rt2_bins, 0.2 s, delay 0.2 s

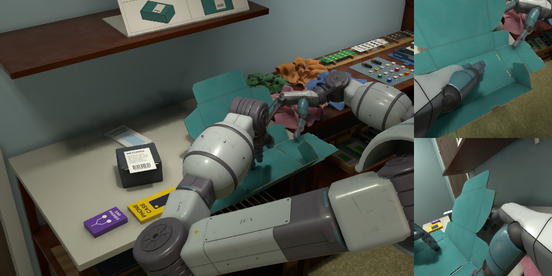R 811 -168 849, -28 75 -60, 80 53 29, 101, tips 22 -2 153, 30 119 154, 6 120 154. L 599 18 867, -50 -39 -78, -86 12 49, 35, tips 72 -128 92, 38 -177 120, 6 -190 125. Base. Camera -287 881 1732, 70 -48 -52, -57 -82 -2

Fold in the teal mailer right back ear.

0 124 131 130 129 107 135 125 129 145 128 128 116 128 128 121 128 128 128 128 128 128 128 212 128 128 128 128 128 128 128 128 128 128 128 128
